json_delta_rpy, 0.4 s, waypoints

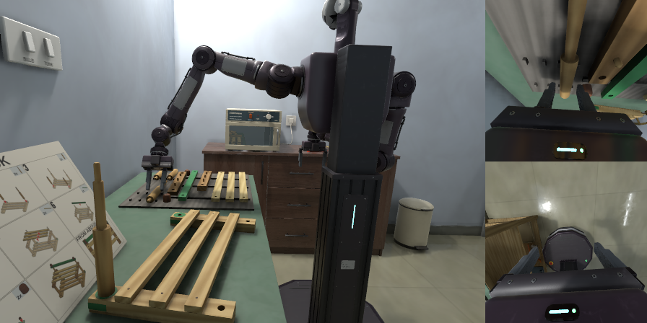R 375 -13 72, 0 0 -100, 0 -100 0, 110. L 17 687 47, -53 1 -85, -2 -100 0, 41. Base. Camera -996 406 367, 98 -4 -21, -4 -100 3

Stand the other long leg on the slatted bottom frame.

{"right": {"position": {"x": -0.1, "y": -0.3, "z": -0.1}, "rotation": {"roll": 0.1, "pitch": 0.0, "yaw": 0.0}}, "left": {"position": {"x": -10.3, "y": 0.1, "z": -22.6}, "rotation": {"roll": 0.2, "pitch": -0.1, "yaw": -0.1}}, "base": {"forward": 0.1, "left": 0.0, "turn_left": 0.0}}
